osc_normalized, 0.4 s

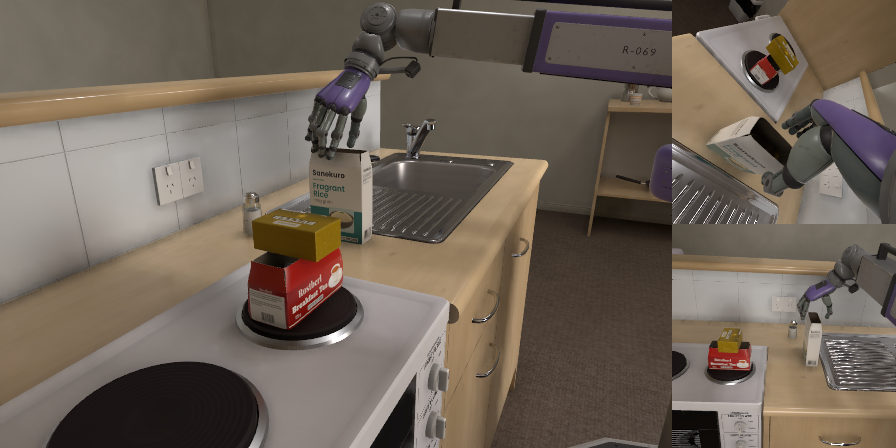R 647 -308 179, 13 -22 -97, 71 70 -7, 72, tips 15 4 122, 21 90 123, 4 91 123, -12 91 119, -28 92 103. Camera 885 523 332, -25 -91 -33, -96 27 -3

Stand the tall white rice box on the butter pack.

[-0.002, -0.001, -0.230, 0.000, 0.000, 0.000, -0.30, 0.001, 0.025, 0.000, 0.003, -0.036, 0.001, 0.000, -0.045, 0.000, 0.001, -0.048, 0.000, 0.000, -0.037, 0.009]
